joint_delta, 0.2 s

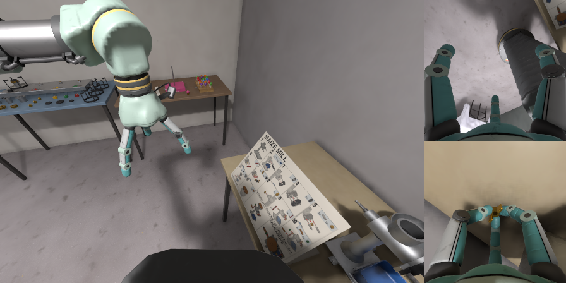R joints 48 80 -102 40 -65 62 70, 228 -776 795, 0 0 -100, 77 64 0, 11, tips 0 -14 147, 12 9 146, -10 6 145. L joints 123 37 -97 114 -97 111 -50, 398 146 1199, 0 0 -100, 0 -100 0, 142, tips 0 82 147, 71 -41 147, -71 -41 147. Torso joints 424. Base. Camera 110 -2 1469, 76 1 -65, 1 -100 0

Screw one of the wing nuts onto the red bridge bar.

R500500500500500500500489t500511495i490491494m507494496 B500500500
